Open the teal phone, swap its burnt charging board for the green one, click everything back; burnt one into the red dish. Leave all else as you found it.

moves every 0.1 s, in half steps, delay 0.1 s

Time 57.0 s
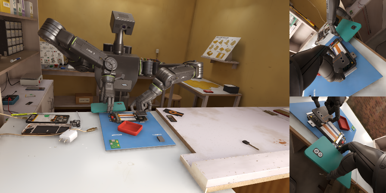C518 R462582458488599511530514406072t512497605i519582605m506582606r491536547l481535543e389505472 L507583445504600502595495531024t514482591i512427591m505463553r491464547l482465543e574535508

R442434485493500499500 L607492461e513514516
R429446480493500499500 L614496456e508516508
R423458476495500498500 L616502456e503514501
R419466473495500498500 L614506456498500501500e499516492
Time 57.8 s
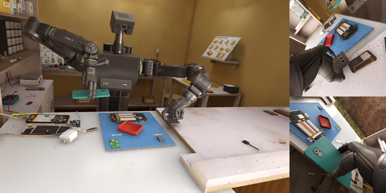C518 R440567448491599504531507405072t512497605i519582605m506582606r491536547l481535543e362509484 L543584431502600501595498531024t514482591i512427591m505463553r491464547l482465543e575540508

R431488418493500499500 L530520489
R431490418493500499500 L512514497
R431494418493500499500 L503506501
R432498420493500499500e475528508 Lt502477489i506533486
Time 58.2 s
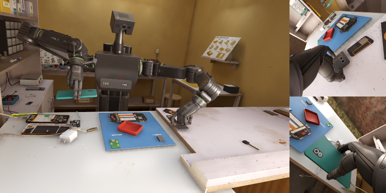C518 R429565434492600501531504405072t512497605i519582605m506582606r491536547l481535543e355515487 L548587429501600501595498531024t514482591i512427591m505463553r491464547l482465543e574542507

R440506430493500499500t502533499m499483499e481524506 Lt500492497i502513498
R453512444493500499500e486520504 Lt500501500i500499501
R469512468 Lt500500499i498497501
R485506485 Lt500500499i499495503
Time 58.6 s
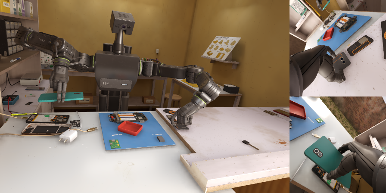C518 R419566423493600498531500405072t512497605i519582605m505582606r491536547l481535543e352519488 L548587429502600501595498531025t514484591i513428592m505463553r491464547l482465543e574542507

Lt500503500i500495504
Lt499510501i500496506m500501504r500500501l500501503
R501498502498502501500 Lt499509502i500499504m500501506r500502505
Li500500504m500501507r500501504l501502505
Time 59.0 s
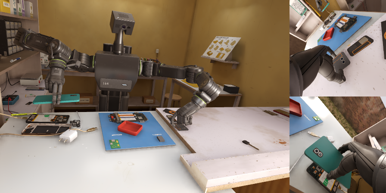C518 R418567421493600497531499405072t513497605i519582605m505582606r491536547l481535543e351519488 L548587429501600501595498531032t513488592i512424596m505463555r492464547l481466544e574542507

Lm500500505r500502505l500500503
Lm500500504r500500503l500500502
L499502503l500500501
L499494503r500500502l500500501
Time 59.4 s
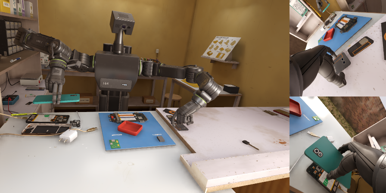C518 R418567421492600497530499405072t513497605i519582605m505582606r491536547l481535543e352519488 L548586429501600500595499531035t513493593i512425598m505464561r492465553l481466548e574542507

L487486505
R499498503 L464480507l501500501
L436478512t500494498i500505494r500501501l501501501
L407482515t501488498i501511492e495486493
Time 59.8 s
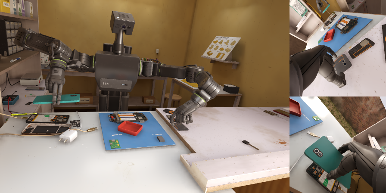C518 R418567421492600497530499405072t513497605i519582605m505582606r491536547l481535543e351519488 L545584429502600501595498531036t513493593i513424599m505464562r492466554l482467549e574540507

L390488516t501488498i501511493e491486489
L380492518t501490499i501510497e487484484
L377496517t501492499i501509499e483486481
L375496518i501512500e479486476
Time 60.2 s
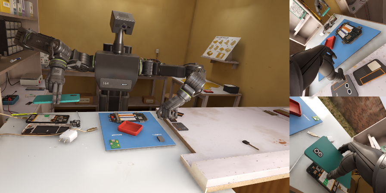C518 R418567421492600497530499405072t513497605i519582605m505582606r491536547l481535543e351519488 L527582432502600501595497531017t514480591i514438592m505464562r492466555l482468550e573538506

L378498519i501510500e472482469
L376500520499500503500t501497500i501505500
L378500519t500501500i501503499
L378502519t501492496i503512493m500500498r500500499l500499499
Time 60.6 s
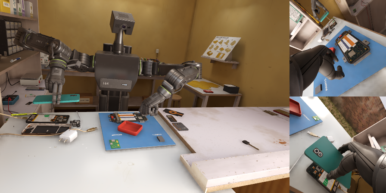C518 R418567421492600497530499405072t513497605i519582605m505582606r491536547l481535543e351519488 L506582434502600501595498531006t515475590i515448592m505464562r492466555l482468550e568535500

L380504518t500501500i500501500m500499500r500500501l500500501e451480456
L384506518t500498501l500500501
L398508515t501493498i500504499m500499500r500500499l501500500
L417512513t500500501i499498501m500500501r500499500l501500500
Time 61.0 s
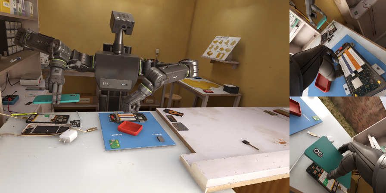C518 R418567421492600497530499405072t513497605i519582605m505582606r491536547l481535543e352519488 L486583437502600501595498531003t515473590i516450591m505463562r492467556l482467550e559531493

L444512511t499500501
L471508508r500500501
hold
Lt500501500
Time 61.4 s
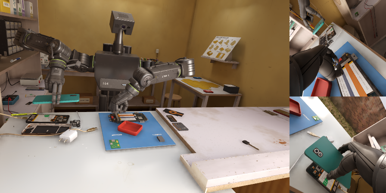C518 R418567421493600497530499405072t513497605i519582605m505582606r491536547l481535543e351519488 L477585438502600500595498531002t514471591i515450591m505463563r492466556l483467550e556531490

hold
hold
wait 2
Ri500481502
L503498503
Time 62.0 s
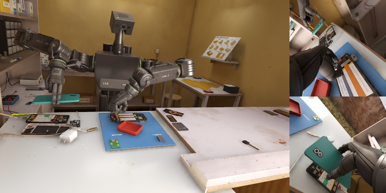C518 R418567421493600497530499405072t513497605i519582605m505582606r491536547l481535543e351519488 L477585438501600500595499531003t514472591i515450591m505463563r492466556l483467550e556531490

hold
hold
hold
L499508503
L499518503
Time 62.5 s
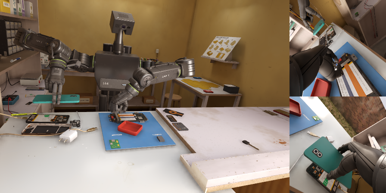C518 R418567421493600497530499405072t513497605i520582606m505582606r491536547l481535543e351519488 L477585438501600500595499531003t514472591i515450591m505463563r492466556l483467550e556531490

L499524503
L501522502
L502516504
L502512504
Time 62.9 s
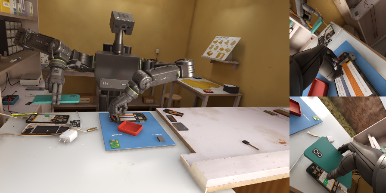C518 R418567421493600497530499405072t513497605i520582606m505582606r491536547l481535543e351519488 L477589438501600500595499531003t514472591i515450591m505463563r492466556l483467550e556533490

hold
hold
Lt500498500i500502500
Lt500495501i500504501
hold
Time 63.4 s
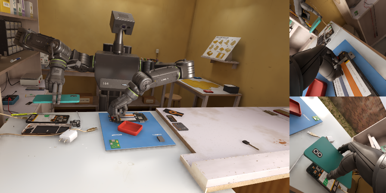C518 R418567421493600497530499405072t513497605i520582606m505582606r491536547l481535543e351519488 L477590438501600500595499531003t514472590i515450591m505463563r492466556l483467550e556533490

Li500504501
Lt500497500i500500499
Lt500501500i500501499
Lt501499499i501504498m500500499r500500499
Lt501497498i501506498m500500497r500500498l500500498
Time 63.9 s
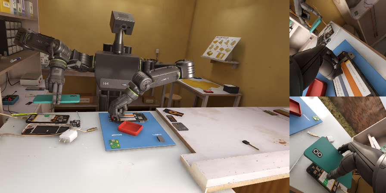C518 R418567421492600497530499405072t513497605i520582606m505582606r491536547l481535543e352519488 L477590438501600500595499531000t514469590i515452592m505463562r492466556l483467550e556533490

Li501505498r500500497
Lm500500497l500500498
Lm500500497r500500498l500500498
Lr500500498
L501500502
hold
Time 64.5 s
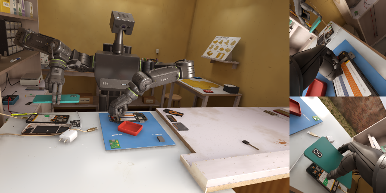C518 R418567421493600497530499405072t513497605i520582606m505582606r491536547l481535543e351519488 L477590438501600500595499531000t515469590i516453592m505463557r492466552l482467547e556533490

L501498502
Rt503534499i498481501 Lm500500499r500499499l500499499
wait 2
L502496504
L502492504
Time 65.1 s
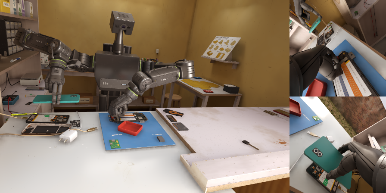C518 R418567421493600497530499405072t514497605i519582606m505582606r491536547l481535543e351519488 L477589438501600500595499531000t515469590i516453592m506463557r492466551l482466546e556533490

L502484504e498490501
Rt500534499m500484499 L501476502e499486503
Lt501495497i501505498
L501490502
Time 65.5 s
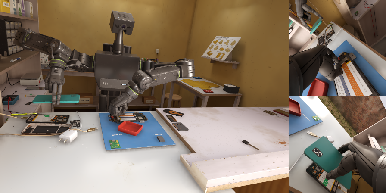C518 R418567421493600497530499405072t514497605i519582606m505582606r491536547l481535543e351519488 L477587438501600500595499531000t515469591i516453592m506463556r492466551l482466546e556531490

hold
hold
hold
L502498504
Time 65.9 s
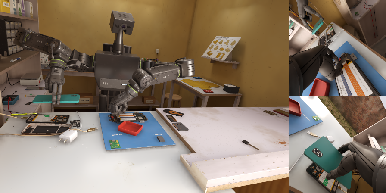C518 R418567421493600497530499405072t513497605i519582606m505582606r491536547l481535543e351519488 L477586438501600500595499531000t515469590i516453592m506463556r492466551l482466546e556531490

hold
L503496501
L506484489500494500500
Rt500534499i500481501 L511470474500484500500
L519464453500472500500
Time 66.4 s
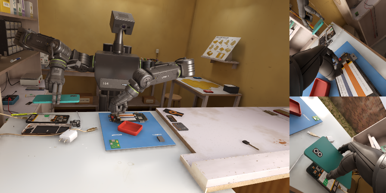C518 R418567421493600497530499405072t513497605i519582606m505582606r491536547l481535543e351519488 L477585437501600500594499533000t515469590i516453592m506463556r492466551l482466546e555530490

L529468434498462501500
L535476414498456501500e478484490
L541484400498454501500e469488483
L543494391500454500500e459498474
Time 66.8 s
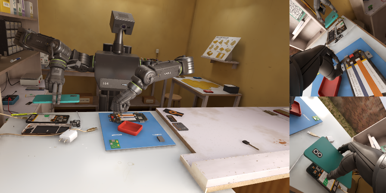C518 R418567421492600497530499405072t512497605i520582606m505582606r491536547l481535543e351519488 L482580425501600501585499552000t515469590i516453592m506463556r492466551l482466546e552528489

L544500388500452500500e453506470
L544510388497452499500e447512466
L543518395497452499500
L537526406497452499500
